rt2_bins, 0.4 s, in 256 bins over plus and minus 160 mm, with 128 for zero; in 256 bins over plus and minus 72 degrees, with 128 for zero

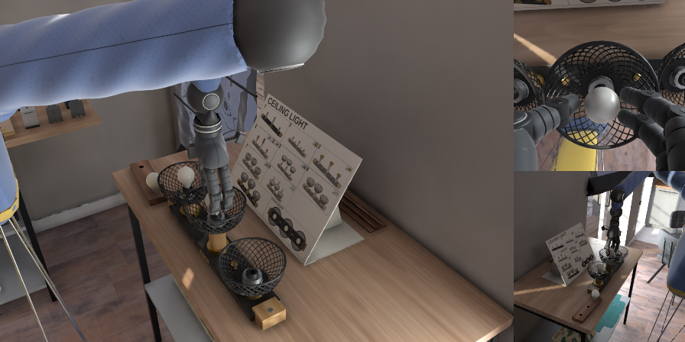R 562 -221 181, 0 1 -100, -12 -99 -1, 48, tips 0 -36 177, 15 35 178, -15 35 178. Base. Camera 179 -1085 877, 42 72 -55, 86 -51 -2

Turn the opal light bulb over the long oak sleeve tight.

0 127 128 127 128 127 191 199 128 132 129 128 124 129 128 123 129 128 128 128
